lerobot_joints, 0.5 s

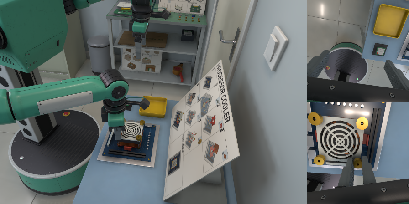R joints 93 44 -96 95 -89 86 -160, 627 -243 79, 1 -1 -100, 50 -86 1, 16. L joints 107 30 -92 100 106 -94 85, 560 94 225, 0 0 -100, 26 -97 0, 110. Torso joints 520. Camera 909 -685 675, -26 71 -66, 93 37 4
{"right_j1.pos": 93.2, "right_j2.pos": 44.0, "right_j3.pos": -96.0, "right_j4.pos": 94.6, "right_j5.pos": -88.6, "right_j6.pos": 86.0, "right_j7.pos": -159.7, "right_grip.pos": 14, "left_j1.pos": 107.2, "left_j2.pos": 30.2, "left_j3.pos": -92.1, "left_j4.pos": 99.7, "left_j5.pos": 105.9, "left_j6.pos": -93.8, "left_j7.pos": 84.7, "left_grip.pos": 100, "t1.pos": 519.9}

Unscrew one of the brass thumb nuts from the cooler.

{"right_j1.pos": 92.8, "right_j2.pos": 44.0, "right_j3.pos": -95.5, "right_j4.pos": 94.9, "right_j5.pos": -89.1, "right_j6.pos": 86.3, "right_j7.pos": -123.5, "right_grip.pos": 24, "left_j1.pos": 107.2, "left_j2.pos": 30.3, "left_j3.pos": -92.1, "left_j4.pos": 99.7, "left_j5.pos": 105.9, "left_j6.pos": -93.8, "left_j7.pos": 84.7, "left_grip.pos": 100, "t1.pos": 519.9}
